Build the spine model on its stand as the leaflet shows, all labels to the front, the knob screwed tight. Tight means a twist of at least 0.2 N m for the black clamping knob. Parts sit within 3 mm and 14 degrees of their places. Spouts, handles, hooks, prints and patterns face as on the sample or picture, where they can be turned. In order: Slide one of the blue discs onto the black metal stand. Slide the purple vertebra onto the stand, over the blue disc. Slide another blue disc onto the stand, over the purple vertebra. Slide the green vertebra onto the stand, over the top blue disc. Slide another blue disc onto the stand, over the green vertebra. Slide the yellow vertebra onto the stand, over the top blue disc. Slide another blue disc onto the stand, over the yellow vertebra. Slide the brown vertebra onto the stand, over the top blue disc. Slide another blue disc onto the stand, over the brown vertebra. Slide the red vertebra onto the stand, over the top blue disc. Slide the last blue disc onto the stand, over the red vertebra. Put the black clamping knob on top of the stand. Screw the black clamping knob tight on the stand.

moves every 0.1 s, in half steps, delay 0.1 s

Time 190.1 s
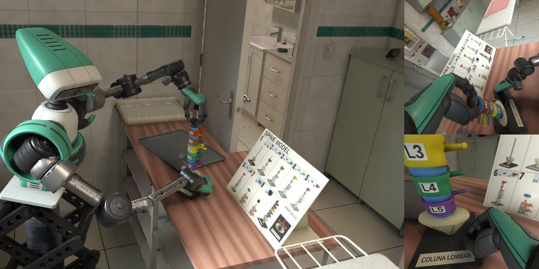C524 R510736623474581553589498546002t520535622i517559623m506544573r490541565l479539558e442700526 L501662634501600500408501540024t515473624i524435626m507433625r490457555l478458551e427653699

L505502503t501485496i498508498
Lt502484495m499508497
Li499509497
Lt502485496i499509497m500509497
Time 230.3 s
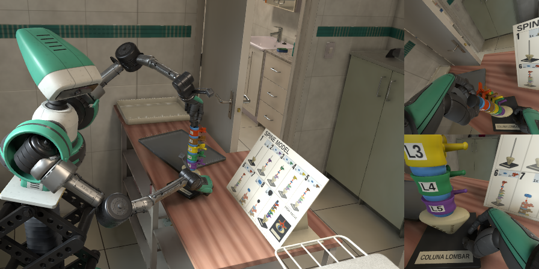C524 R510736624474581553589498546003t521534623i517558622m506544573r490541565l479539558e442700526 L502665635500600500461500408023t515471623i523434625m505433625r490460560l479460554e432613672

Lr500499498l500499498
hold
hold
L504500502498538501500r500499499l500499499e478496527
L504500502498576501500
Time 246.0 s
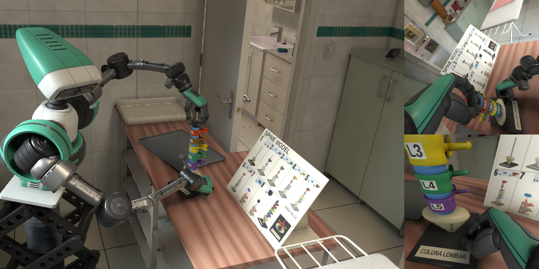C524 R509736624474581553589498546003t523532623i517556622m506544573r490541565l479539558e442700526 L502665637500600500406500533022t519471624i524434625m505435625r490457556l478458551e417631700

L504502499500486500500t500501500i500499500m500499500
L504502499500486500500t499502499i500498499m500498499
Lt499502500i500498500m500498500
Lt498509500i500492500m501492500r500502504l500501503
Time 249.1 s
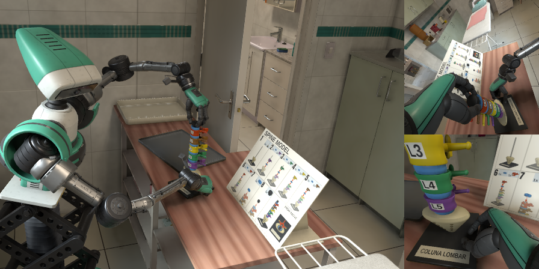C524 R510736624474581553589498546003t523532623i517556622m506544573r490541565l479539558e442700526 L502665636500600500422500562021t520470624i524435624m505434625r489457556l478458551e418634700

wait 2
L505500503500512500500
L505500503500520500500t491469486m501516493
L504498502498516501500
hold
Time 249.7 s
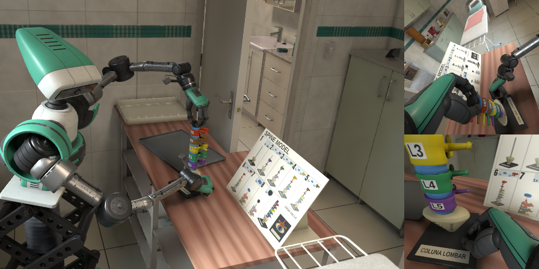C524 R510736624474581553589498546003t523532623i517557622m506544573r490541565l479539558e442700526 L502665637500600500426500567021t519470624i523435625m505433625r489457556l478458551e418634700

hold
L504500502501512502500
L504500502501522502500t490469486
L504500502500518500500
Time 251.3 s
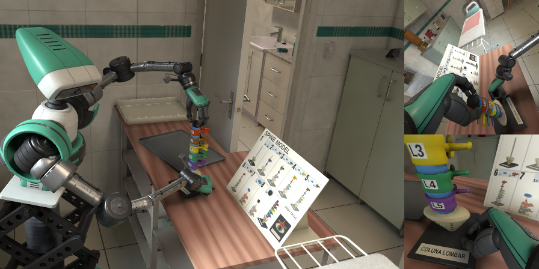C524 R510736624474581553589498546003t523532623i517557622m506544573r490541565l479539558e442700526 L502665637500600500428500569038t518478624i523426625m505425625r490458557l478458552e419635700

Li500501500
Lt499501500m500501500r501502503l500500502
L504504499r501502503l500500502
L504506499r500501503
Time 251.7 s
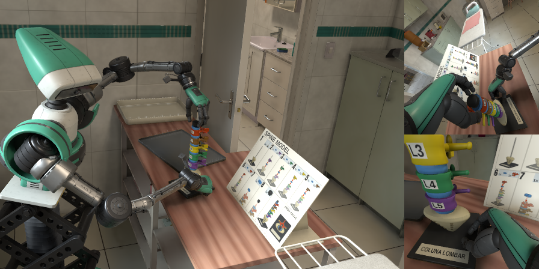C524 R510736624474581553589498546003t523532623i517557622m506544573r490541565l479539558e442700526 L502665637500600500428500569044t515482624i523423625m506424625r490460562l478460558e419635700

Lr500499503l501501502
L506504501r500499501l501501501
Lr500499501
hold
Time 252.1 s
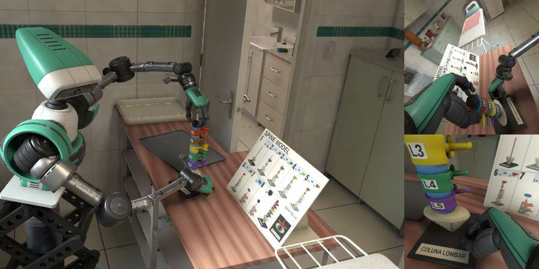C524 R510736624474581553589498546003t523532623i517557622m506544573r490541565l479539558e442700526 L502665637500600500428500569044t515482624i523424625m506423625r490460566l479461560e419635700

L507502502501498502500t500506500i501495500m500495500
L510502503501494502500
L510502503500492500500
L508502504500492500500
R496520495 L505494503500494500500e496488498
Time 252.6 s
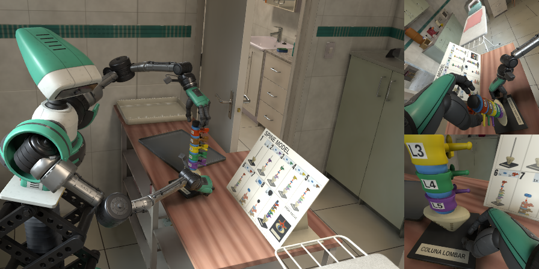C524 R510736624474581553589498546003t523532623i517557622m506544573r490541565l479539558e442700526 L503665637500600500425500566055t515488624i524419625m506419625r490460566l479461560e419634700

R496494495 L504480502
R494464479495500504500 L495454497
R490438452 L476430489
R483430430t499497500i500502501m500500501r500500501l500500501 L443422476
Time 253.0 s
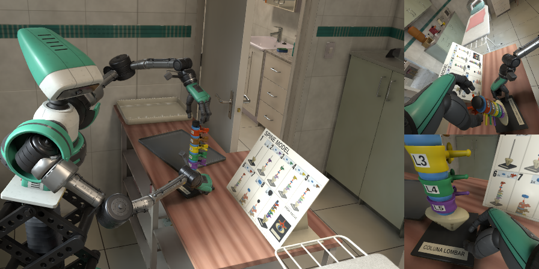C524 R509730619473582551589501546012t515528624i515566625m507544573r490541565l479539558e442698520 L502657637499600500424500565055t515488624i524419625m506419625r490460566l479461560e418631699

R477442419t500498500 L407440463
R478460431l500500501 L395460461e458490518
R486474450 L405474463e461490515
R492488473 L428482473
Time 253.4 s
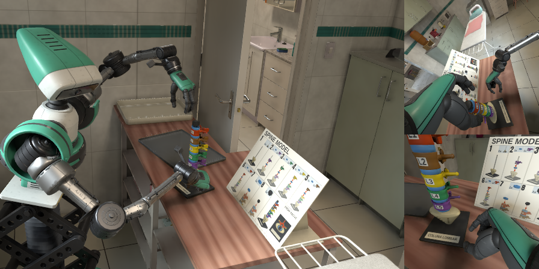C524 R505721606473582551589500546014t515526624i516567626m507544574r490541566l479539559e440697509 L485647630500600500424500565055t515488624i524419625m506419625r490460566l479461560e413629702

R499494488 L452488482
L473494488
hold
hold
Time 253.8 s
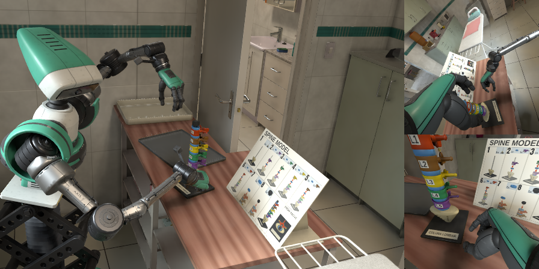C524 R504720604473582551589501546014t515526624i516567626m507544574r490541566l479539559e439697506 L476645627500600500424500565055t515488624i524419625m506419625r490460566l479461560e409628703

L500502500
hold
hold
hold
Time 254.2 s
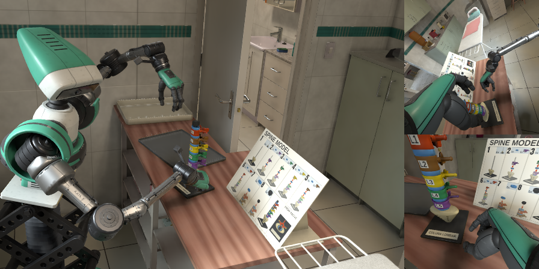C524 R504720604473582551589501546014t515526624i516567626m507544574r490541566l479539559e439697506 L475645626500600500424499565055t515488624i524419625m506419625r490460566l479461560e409628703

hold
hold
hold
hold
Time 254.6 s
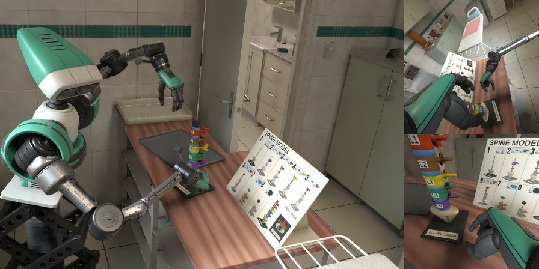C524 R504720604473582551589501546014t515526624i516567626m507544574r490541566l479539559e439697506 L476645626500600500424499565055t515488624i524419625m506419625r490460566l479461560e409628703

done
